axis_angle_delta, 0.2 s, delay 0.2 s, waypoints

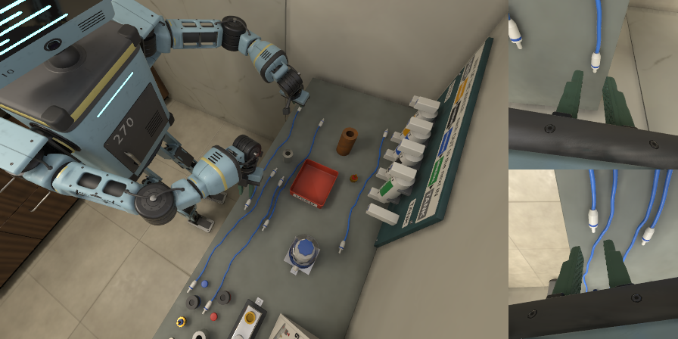R 477 -38 92, 0 -39 -92, 99 10 -4, 26. L 530 428 87, 7 39 -92, -97 25 3, 26. Base. Camera 717 -284 935, -26 37 -89, 92 38 -12

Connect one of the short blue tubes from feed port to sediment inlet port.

right position: 1.1 0.5 -3.8; rotation: -0.20 -0.20 -0.96 11.3
left position: 0.0 1.5 -3.7; rotation: 0.24 -0.21 0.95 8.7
base: 0.0 0.0 0.0
